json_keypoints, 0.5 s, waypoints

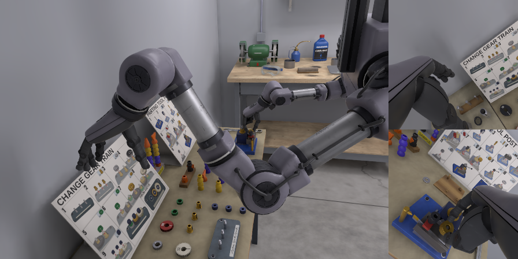R 409 -423 92, 0 0 -100, 99 11 0, 8, tips 14 31 124, 22 62 125, 5 45 63, -12 43 55, -28 40 51. L 592 424 436, 0 0 -100, -100 0 0, 96, tips 15 12 123, 26 -105 124, 5 -106 125, -16 -106 122, -40 -102 103. Base. Camera 272 868 759, 28 -85 -45, -96 -28 -8
{"right": {"points": [408.1, -422.8, 212.3, 394.7, -425.0, 92.2, 422.5, -421.8, 92.4], "thumb": [14.3, 30.6, 124.3], "index": [21.8, 62.1, 125.1], "middle": [5.0, 45.3, 62.6], "ring": [-11.8, 42.7, 55.4], "little": [-27.7, 40.0, 50.6]}, "left": {"points": [592.5, 424.4, 556.3, 534.5, 424.3, 436.3, 650.5, 424.3, 436.3], "thumb": [15.0, 12.0, 123.1], "index": [25.9, -105.4, 124.4], "middle": [5.0, -106.2, 125.3], "ring": [-16.1, -106.4, 121.7], "little": [-39.7, -102.0, 103.2]}, "base": [0.0, 0.0, 0.000]}

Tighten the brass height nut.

{"right": {"points": [407.8, -420.5, 212.3, 393.8, -422.2, 92.2, 423.2, -419.1, 92.4], "thumb": [14.6, 29.6, 124.3], "index": [21.8, 62.7, 125.7], "middle": [5.0, 45.4, 62.5], "ring": [-11.6, 42.3, 55.8], "little": [-27.3, 39.3, 51.3]}, "left": {"points": [592.6, 424.6, 556.6, 534.6, 424.6, 436.6, 650.6, 424.6, 436.6]}, "base": [0.1, 0.1, 0.000]}
